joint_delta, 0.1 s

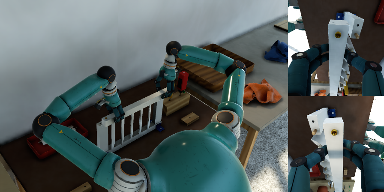R joints 108 83 -61 106 -67 95 48, 470 -237 1025, -1 18 -98, -100 -8 0, 22, tips 0 -20 145, 12 18 146, -12 18 146. L joints 117 56 -62 107 -73 92 85, 446 46 1027, 2 -18 -98, 100 9 0, 22, tips 0 21 144, 12 -18 146, -12 -18 146. Torso joints 407. Base. Camera -460 610 1935, 63 -50 -60, -59 -81 6

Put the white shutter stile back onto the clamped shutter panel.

R502483495469487505487485t500527487i500478490m500479491 L498495496473490504477485t500474488i500519492m500521492 B500500500
